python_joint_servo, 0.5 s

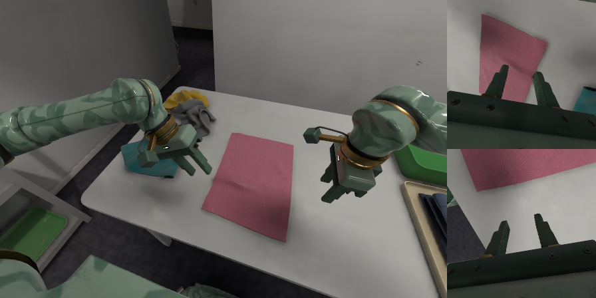R joints 105 40 -96 117 -123 104 -46, 446 -149 138, -1 -1 -100, 100 0 -1, 44. L joints 67 62 -58 131 117 -87 89, 398 159 141, -1 -50 -86, -3 86 -50, 44. Torso joints 235. Base. Head 18 50. Camera 185 24 514, 61 20 -77, 31 -95 0
right.servo_j([1.827, 0.701, -1.668, 2.045, -2.139, 1.815, -0.800])
right.gripper.move(0.044)
left.servo_j([1.176, 1.080, -1.020, 2.279, 2.042, -1.514, 1.560])
left.gripper.move(0.044)
torso.move(0.235)
base.move(0.000, 0.000, 0.000)
head.move(0.314, 0.873)

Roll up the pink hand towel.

right.servo_j([1.841, 0.727, -1.668, 2.053, -2.128, 1.823, -0.822])
left.servo_j([1.132, 1.125, -1.025, 2.231, 2.144, -1.409, 1.689])
head.move(0.312, 0.873)
